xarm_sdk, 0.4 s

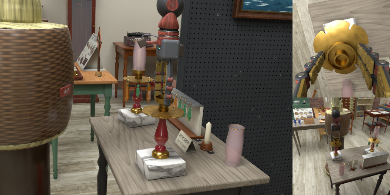R 473 135 253, 1 -1 -100, -46 89 -1, 68. Base. Camera 683 -865 524, -25 93 -26, 96 27 6
arm.set_servo_cartesian([473.4, 134.5, 253.3, -179.2, 0.0, -152.7])
arm.set_gripper_position(436)
base.move(0.0, 0.0, 0.0)

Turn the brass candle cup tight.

arm.set_servo_cartesian([473.7, 134.1, 253.6, -178.7, -0.6, -100.6])
base.move(0.2, -0.1, 0.0)
